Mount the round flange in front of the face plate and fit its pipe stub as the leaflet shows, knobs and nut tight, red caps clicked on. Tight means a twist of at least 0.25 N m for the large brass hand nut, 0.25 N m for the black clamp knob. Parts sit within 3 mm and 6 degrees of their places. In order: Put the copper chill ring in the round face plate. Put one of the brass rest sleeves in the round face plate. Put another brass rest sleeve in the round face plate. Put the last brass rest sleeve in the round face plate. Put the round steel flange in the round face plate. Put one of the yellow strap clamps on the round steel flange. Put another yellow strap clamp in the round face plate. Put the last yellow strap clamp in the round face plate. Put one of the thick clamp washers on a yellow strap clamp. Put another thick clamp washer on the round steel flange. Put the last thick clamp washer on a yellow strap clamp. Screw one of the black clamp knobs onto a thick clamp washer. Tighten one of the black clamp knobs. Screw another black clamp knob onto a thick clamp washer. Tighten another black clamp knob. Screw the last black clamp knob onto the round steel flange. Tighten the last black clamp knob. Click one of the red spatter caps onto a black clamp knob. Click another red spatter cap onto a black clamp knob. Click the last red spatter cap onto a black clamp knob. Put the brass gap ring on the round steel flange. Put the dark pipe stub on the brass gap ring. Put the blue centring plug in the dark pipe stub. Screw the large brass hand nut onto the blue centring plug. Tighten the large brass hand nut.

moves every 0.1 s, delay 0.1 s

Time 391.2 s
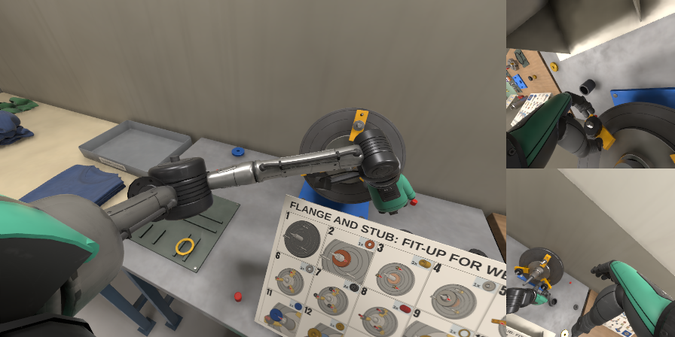C540 R584493317500600500543500591096t515488623i521606624m504606625r487607622l472604602e606498236 L575596345536550579458433561043t515482624i523424626m507424625r490460566l479461560e469567317 E526539

L500499500503504507500t500497500i500502500m500501500
L500500500506509514500t501491498i500502499m500502498r500500498l500500498
L501500500512517526500t501483496i499506498m500506497r500500497
L501499499518524538500t501478494i499509498m499509497r500500497l501500497
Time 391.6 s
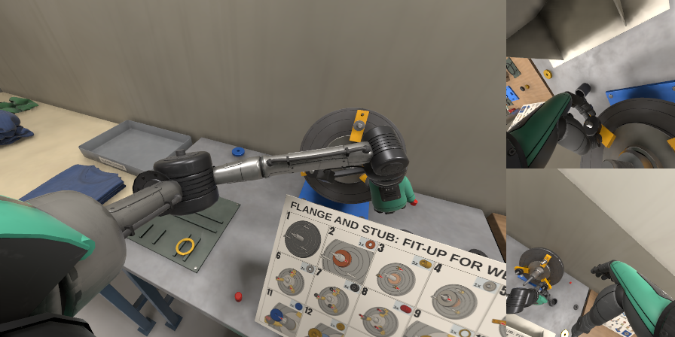C540 R584493317500600500543500590096t515488623i521606624m504606625r487607622l472604602e606498236 L575596345537549579481421558033t517477624i523430625m506428625r490460564l479461558e475562318 E526539

L501499499520528544500t500478494i499509498m499510497r500500497
L501499499520529546500t499476492i499511497m500512496r500500497l501499497
L501500498521529546500t499476493r500500497
L502500498521529546500r500500497l500500498
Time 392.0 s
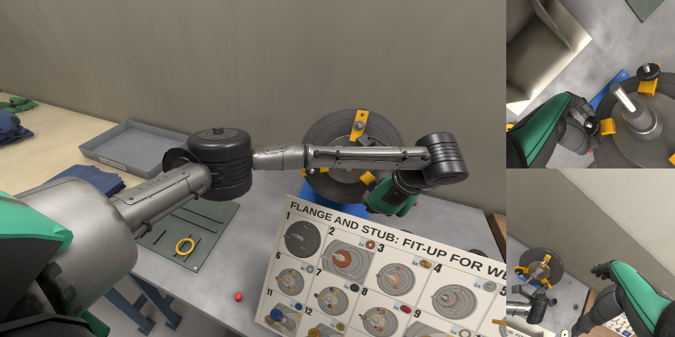C540 R584493317500600500543500590096t515488623i521606624m504606625r487607622l472604602e606498236 L575596345537549579553419525031t518476624i523431625m506429625r490460561l479460555e492549313 E526539

L501500498521528546500r500499497l500500498
L501500498519526543500e525501478
L501500498512517528500t497475492i499510498m499511497r500499498l500499498
L501500498505507512500
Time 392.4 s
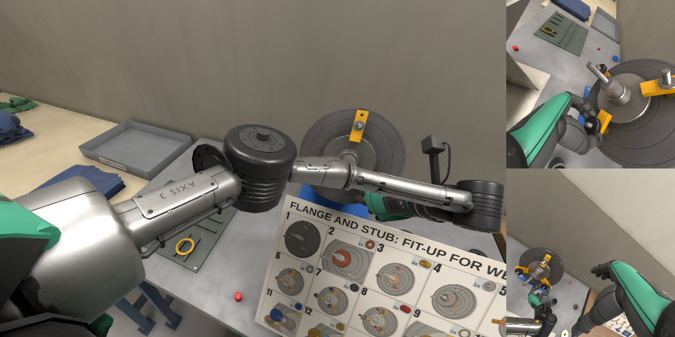C540 R584493317500600500543500590096t515488623i521606624m504606625r487607622l472604602e606498236 L575595345536550579590460484031t518476624i523431625m506429625r491459558l479460552e501548305 E526539

hold
L500501498500500500500r499499499l500499499
Lt498482495i499508498m500509497
L500501498499500499500t499494499i500503500m500503500r500499500
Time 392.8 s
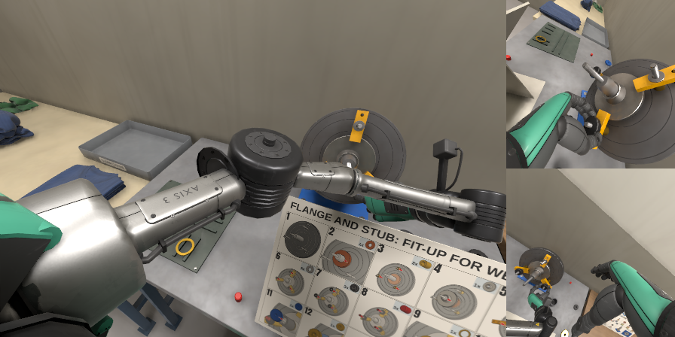C540 R584493317500600500543500591096t515488623i521606624m504606625r487607622l472604602e606498236 L576595345536550579591463482031t517476624i523431625m506429625r490458556l478458551e502548305 E526539

L500501499499499498500t500501500i500499500m500499500r501501501l500501501
L500501499497496493500i500498500m500499500
L500501499493492486500t500501500i500498500m500498500
L500501499487484473500t500501500i500498500m500498500
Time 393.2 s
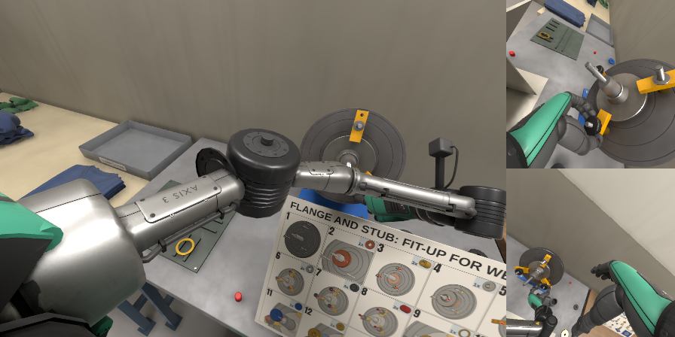C540 R584493317500600500543500591096t515488623i521606624m504606625r487607622l472604602e606498236 L576596345536550579589456487036t518478624i524429625m506427625r491459557l478459552e502548305 E526539

L499500500483476461500t500505500i500494500m500495500r500500501l501500501
L498500502480472456500t499507500i500492500m500495500r499500504l500500502e470501524
L498500501479471455500t498506500i500495500r499501504l501501505
L499500500479471454500t498502500r499500506l500501504e458514522
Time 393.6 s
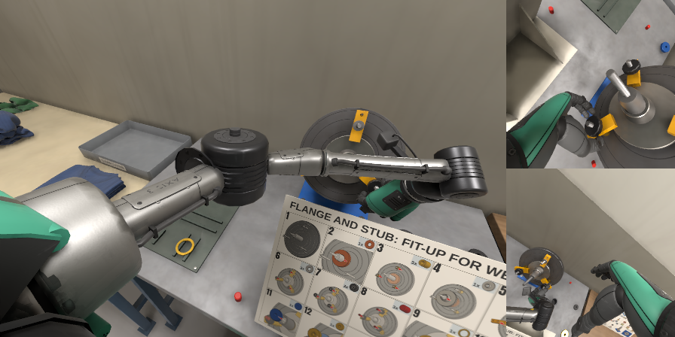C540 R584493317500600500543500591096t515488623i521606624m504606625r487607622l472604602e606498236 L575596345536550579542416534049t516485625i524421625m506422626r490460561l479460555e489551314 E526539

L499501499479471454500r500500504l500500503
L500500500479472454500r500499503l500500502
L500500500481474457500r500500502l500500502e457541500
L499499500488483472500
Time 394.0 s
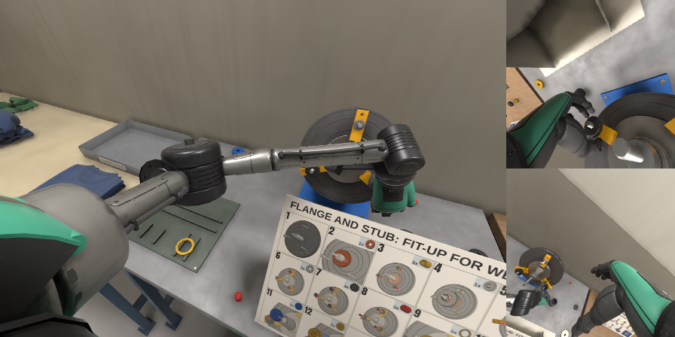C540 R584493317500600500543500591096t515488623i521606624m504606625r487607622l472604602e606497236 L575596344536550579468427560049t515485624i524421625m506421626r490460565l478460558e471563318 E526539

hold
Ll501501501
hold
L500501500
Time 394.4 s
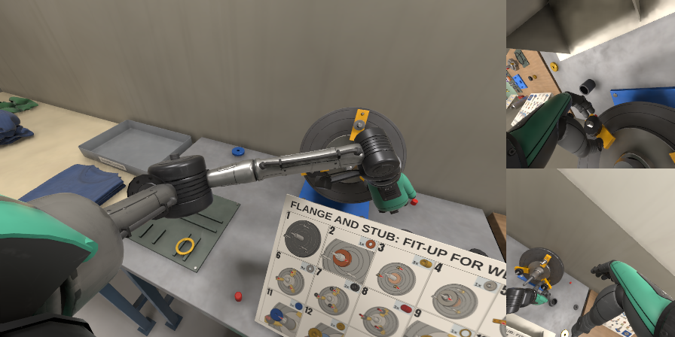C540 R584493317500600500543500591096t515488623i521606624m504606625r487607622l472604602e606497236 L575596345536549579458433561049t515485624i524421625m506421626r490460566l479461560e468566318 E526539

hold
hold
L499501500
L500501500
